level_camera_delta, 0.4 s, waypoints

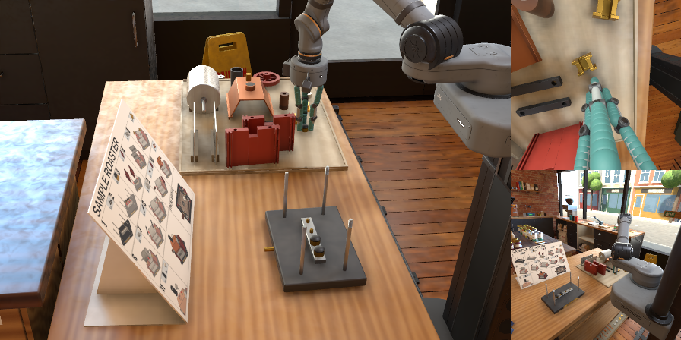R 158 849 1558, 0 100 0, 81 0 58, 21. Base. Camera 877, 1 54 84, 100 -2 0

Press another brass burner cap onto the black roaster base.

R499476497500500500491
